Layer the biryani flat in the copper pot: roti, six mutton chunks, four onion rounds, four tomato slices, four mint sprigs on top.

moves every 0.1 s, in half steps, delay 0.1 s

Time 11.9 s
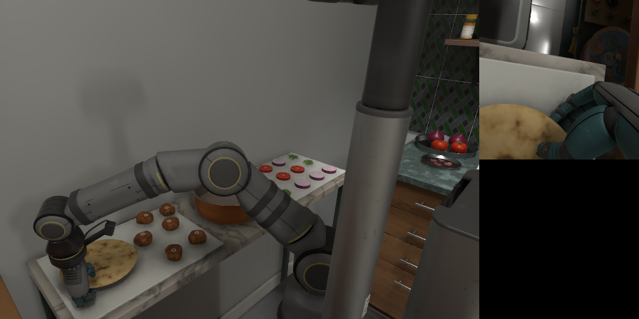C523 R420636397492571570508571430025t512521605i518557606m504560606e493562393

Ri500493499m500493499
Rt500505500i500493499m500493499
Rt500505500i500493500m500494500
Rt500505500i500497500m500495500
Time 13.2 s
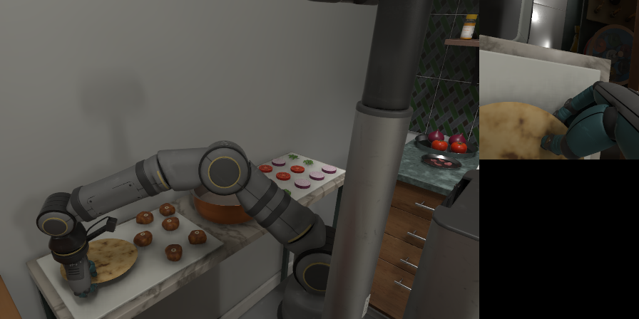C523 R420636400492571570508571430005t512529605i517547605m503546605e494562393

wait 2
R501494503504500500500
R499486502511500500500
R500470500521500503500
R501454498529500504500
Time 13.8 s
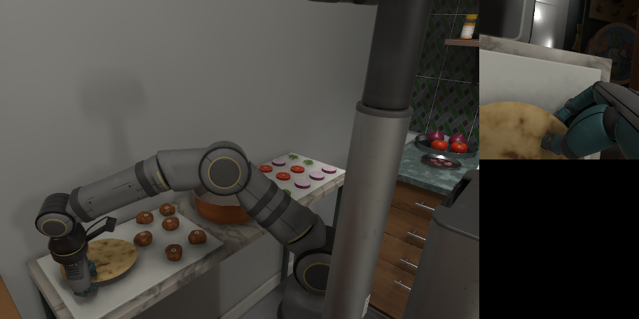C523 R420635400492568573508573432004t512530605i517546605m503546605e494562392

R503434497538500504500
R504420502540502505500m501495498
R511412514538504504500
R520410529531510503500
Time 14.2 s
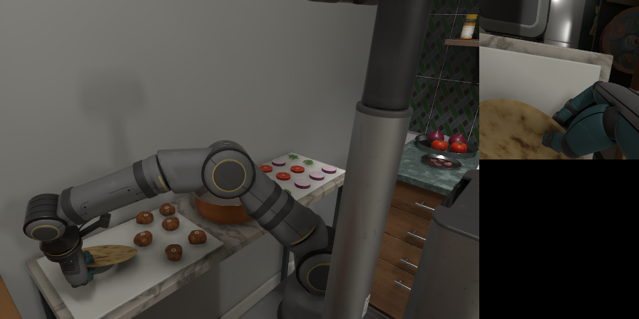C523 R420624400490551586506586450000t513532604i517545604m503545605e495560387

R538416552521518498500
R549426572510528498500t500513495m500497499
R559438588502534496500
R564450597500536496500
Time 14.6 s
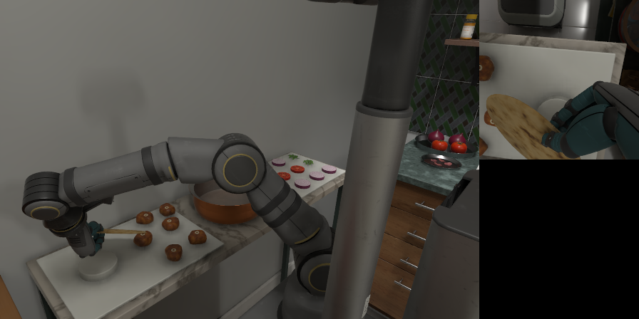C523 R426608408499538593502593462000t513532604i517544604m504544604e500556386

R567464600500534496500
R568476603502534496500
R570488604500534496500
R572494604500536496500
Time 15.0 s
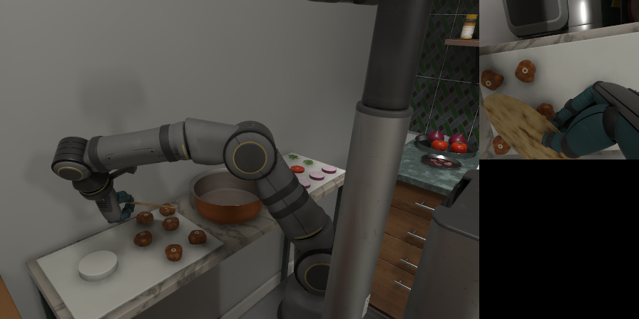C523 R439601426520538590495593463000t513532604i517544604m504544605e505552391

R571498606500536496500
R572500604501534498500
R571500606501534498500
R572500604500534496500
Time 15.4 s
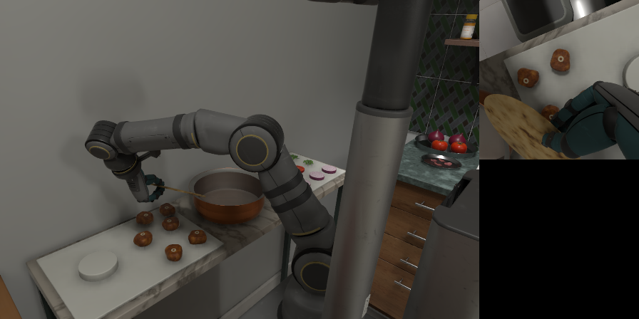C523 R452600445541537583489593464000t513532604i517544604m504544605e508551396

R571500606500536496500
R571500606500534496500
R571498606502534496500
R571498606502534496500t499513495i500494498
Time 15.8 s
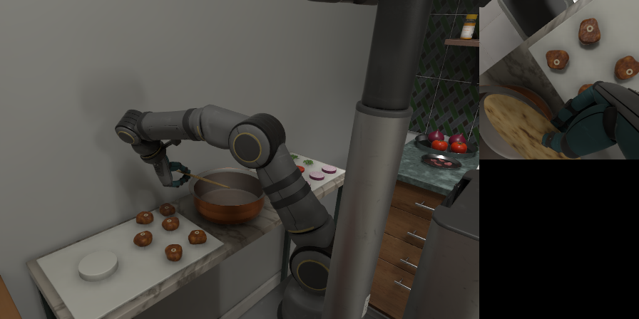C523 R466600464559536572483593467000t513532604i517544604m504544605e508553403

R569500601501534498500
R565500595499530497500
R551500573499522497500
R534498550501514498500
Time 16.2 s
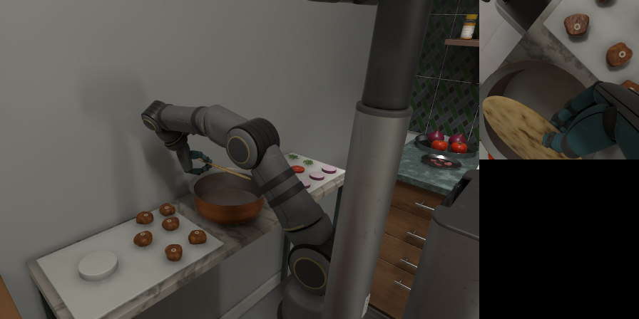C523 R479600482574535557478593471000t512532604i517544604m504544605e506558413

R515498524501508498500
R507498510
hold
hold
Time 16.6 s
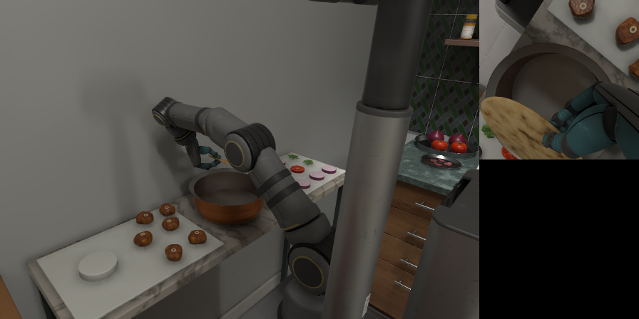C523 R484600489578535552477593472000t512532604i517544604m504544605e505562418

hold
hold
R498500499
hold
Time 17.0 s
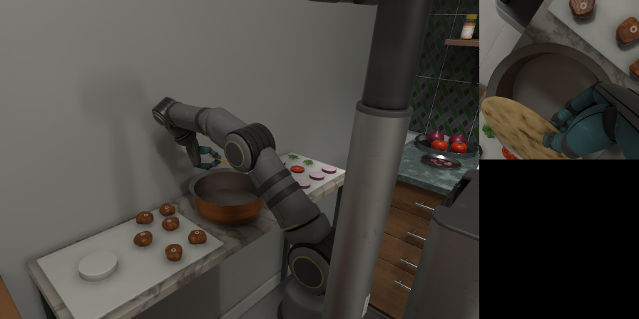C523 R484600489578534552477593472000t512532604i517544604m504544605e506562418

hold
hold
R504510502500502504500
R508524506499506508500
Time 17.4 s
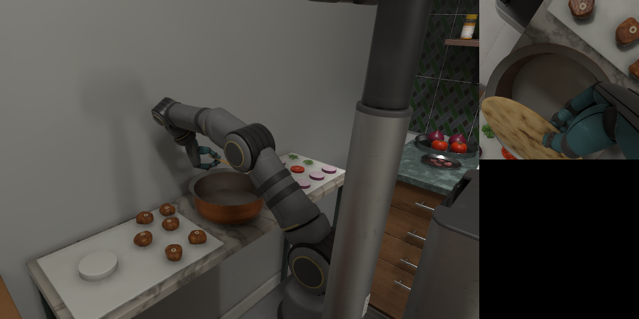C523 R484600488578534552477593472000t512532604i517544604m504544605e505562418

R515544511496510514500
R520560513494512519500
R520562513495512522500
R518556513495510520500
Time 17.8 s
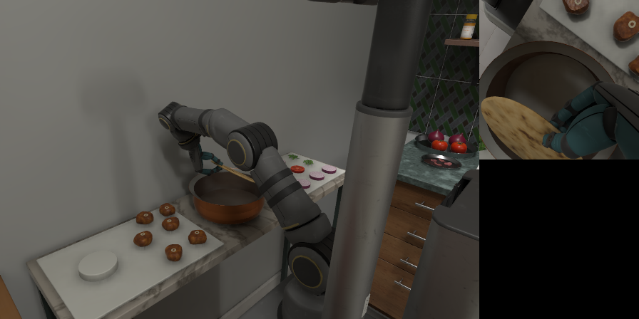C523 R486608490578541547469591472000t512532604i517544604m504544605e507561419

R513542510496506514500
R510532507496502509500
R504524502499498508500
R500522496500494509500
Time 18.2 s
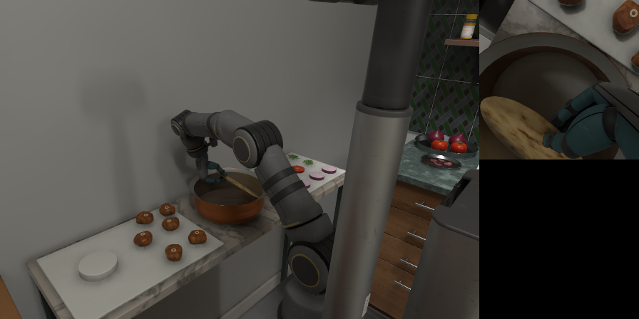C523 R488617491575550542459586471000t512532604i517544604m504544605e510561421

R494522493501492512500
R495520491499492513500t500510497i500496499m500497499
R496518494496496514500t500503499i500499500m500499500
R497512497493498516500t500499500i500501500m500501500
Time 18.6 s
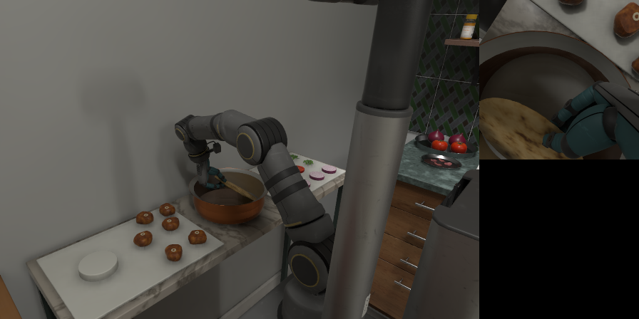C523 R488621490570555545455584469000t512532604i517544605m504545605e512558419

R500512500490500517500t500499500
R502510501488500517500t500501500i500499500m500499500
R500512500487500518500t500500499i500500499m500500499
R498514499487500518500t500498500i500502500m500502500
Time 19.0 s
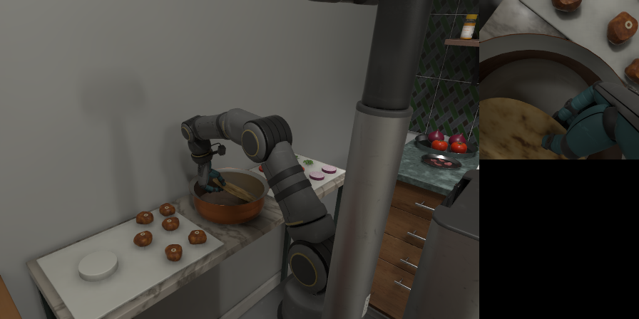C523 R487624490564564542447577465003t512530605i517546605m504546605e514557420

R500516500487500520500t500492499i500509499m500510499
R500516500487500520500t501496500i500506500m500506500
R500516500486500522500t501493500i500508500m500508500
R500516500486500522500t501498501i500504501m500503501
